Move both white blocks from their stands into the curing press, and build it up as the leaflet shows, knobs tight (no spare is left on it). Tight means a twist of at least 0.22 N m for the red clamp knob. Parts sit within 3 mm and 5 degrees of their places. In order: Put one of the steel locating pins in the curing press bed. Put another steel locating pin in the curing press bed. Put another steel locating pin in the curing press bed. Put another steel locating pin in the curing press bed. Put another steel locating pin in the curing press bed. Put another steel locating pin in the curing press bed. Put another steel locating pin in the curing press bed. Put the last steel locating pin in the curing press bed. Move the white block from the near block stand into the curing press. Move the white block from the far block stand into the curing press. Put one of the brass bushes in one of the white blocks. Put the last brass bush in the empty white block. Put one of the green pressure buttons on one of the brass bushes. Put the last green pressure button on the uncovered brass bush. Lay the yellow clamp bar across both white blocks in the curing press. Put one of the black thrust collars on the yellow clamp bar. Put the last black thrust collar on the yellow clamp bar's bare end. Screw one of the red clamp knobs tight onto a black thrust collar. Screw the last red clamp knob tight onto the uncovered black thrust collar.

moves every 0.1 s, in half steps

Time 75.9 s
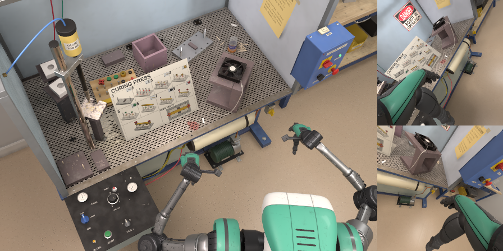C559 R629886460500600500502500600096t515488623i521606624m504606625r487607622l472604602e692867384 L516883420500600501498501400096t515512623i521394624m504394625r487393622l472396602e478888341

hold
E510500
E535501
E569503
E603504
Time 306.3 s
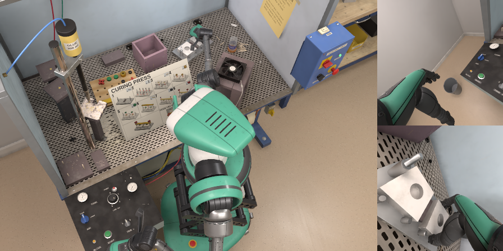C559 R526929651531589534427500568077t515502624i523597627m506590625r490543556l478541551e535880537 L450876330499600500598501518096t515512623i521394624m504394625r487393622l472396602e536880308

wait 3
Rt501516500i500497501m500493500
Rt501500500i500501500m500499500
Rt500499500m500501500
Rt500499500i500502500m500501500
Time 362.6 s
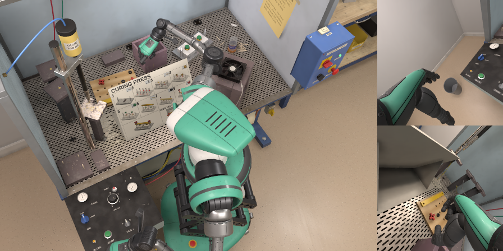C559 R455901581483598500440490420021t516521607i517572608m506543574r490540566l479539559e538853547 L450876330499600500598501518096t515512623i521394624m504394625r487393622l472396602e536880308

R454508458503460503500
R454510458503462503500
R452512457503462503500
R454514456504460501500
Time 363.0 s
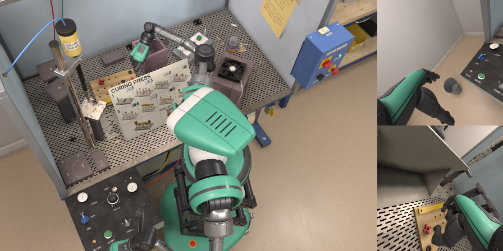C559 R447903573481598498461491408021t516521607i517572608m506543574r490540566l479539559e528852550 L450876330499600500598501518096t515512623i521394624m504394625r487393622l472396602e536880308

R454516456504460501500
R455518457503460503500
R454520458503460503500
R454522458503460503500
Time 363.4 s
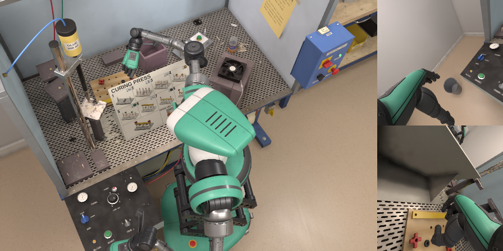C559 R436907563481598495493493401021t516521607i517572608m506543574r490540566l479539559e516849551 L450876330499600500598501518096t515512623i521394624m504394625r487393622l472396602e536880308

R454528458503462503500
R454532458504462504500
R454540458504460504500
R458544460503462503500
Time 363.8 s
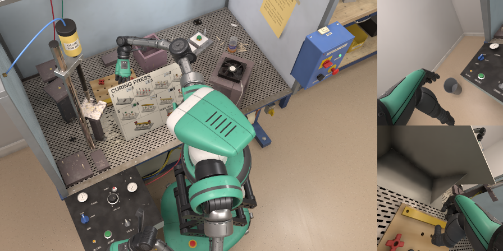C559 R427915555480598492520496402021t516521607i517572608m506543574r490540566l479539559e501844550 L450876330499600500598501518096t515512623i521394624m504394625r487393622l472396602e536880308

R473532473501476501500
R489512489
hold
hold
